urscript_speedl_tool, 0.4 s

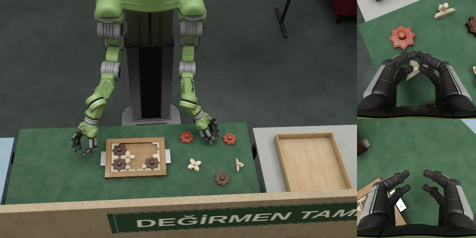R -376 1566 889, -30 79 -54, -87 0 49, 28, tips 18 -22 146, 18 22 146, -18 22 146, -18 -22 146. L 267 1634 1034, 57 78 -26, -42 0 -91, 0, tips 18 6 146, 18 -6 146, -18 -14 147, -18 13 147. Base. Camera 1674, 4 82 57, 100 -5 0

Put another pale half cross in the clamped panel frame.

speedl(in_tool([0.000, 0.000, 0.000, 0.00, 0.00, 0.00]), a=5) # right
rq_move(198) # right
set_thumb([0.000, 0.000, 0.000]) # right
set_index([0.000, 0.000, 0.000]) # right
set_middle([0.000, 0.000, 0.000]) # right
set_ring([0.000, 0.000, 0.000]) # right
speedl(in_tool([0.013, 0.003, -0.023, -0.01, 0.00, 0.02]), a=5) # left
rq_move(255) # left
set_thumb([0.000, 0.005, 0.001]) # left
set_index([0.000, -0.006, 0.003]) # left
set_middle([0.000, -0.007, 0.002]) # left
set_ring([0.000, 0.006, 0.002]) # left
set_base([0.000, 0.000, 0.000])
